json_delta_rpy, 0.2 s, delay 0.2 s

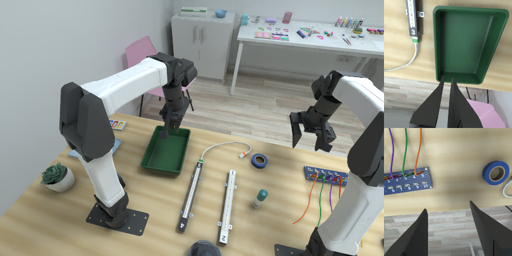R 398 -297 122, 4 1 -100, -5 100 1, 75. L 341 174 160, 18 -2 -98, 11 99 0, 13. Camera -82 17 646, 67 15 -73, 21 -98 0

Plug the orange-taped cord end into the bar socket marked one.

{"left": {"position": {"x": -0.5, "y": 2.5, "z": 3.3}, "rotation": {"roll": -0.1, "pitch": 0.1, "yaw": -0.3}}}
